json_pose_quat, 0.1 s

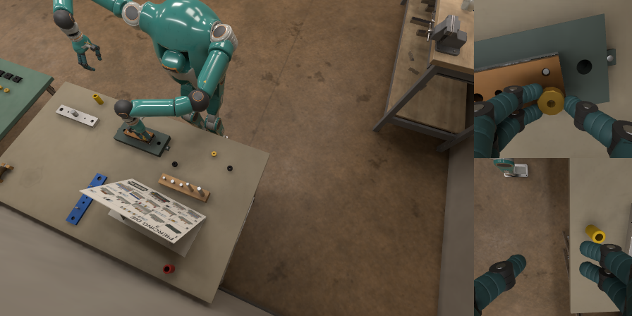R 294 -372 1068, 1 0 -100, 100 0 1, 53, tips 0 -36 145, 12 34 146, -12 34 146. L 527 5 940, 1 0 -100, 25 97 1, 19, tips 0 18 146, 12 -18 147, -12 -17 147. Base. Camera 879 661 1983, -36 -17 -92, -38 93 -2
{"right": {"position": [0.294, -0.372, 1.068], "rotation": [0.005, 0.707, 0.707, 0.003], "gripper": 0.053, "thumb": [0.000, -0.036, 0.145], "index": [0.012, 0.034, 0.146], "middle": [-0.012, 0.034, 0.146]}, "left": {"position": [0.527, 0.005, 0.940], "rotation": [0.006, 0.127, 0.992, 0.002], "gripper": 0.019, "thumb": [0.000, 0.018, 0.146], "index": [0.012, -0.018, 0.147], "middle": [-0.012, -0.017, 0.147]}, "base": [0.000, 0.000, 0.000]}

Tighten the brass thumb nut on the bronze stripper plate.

{"right": {"index": [0.012, 0.035, 0.146], "middle": [-0.012, 0.035, 0.146]}, "left": {"position": [0.527, 0.004, 0.940], "rotation": [0.008, 0.375, 0.927, 0.003], "gripper": 0.003, "thumb": [0.000, 0.004, 0.140], "index": [0.012, -0.007, 0.143], "middle": [-0.012, -0.007, 0.143]}}
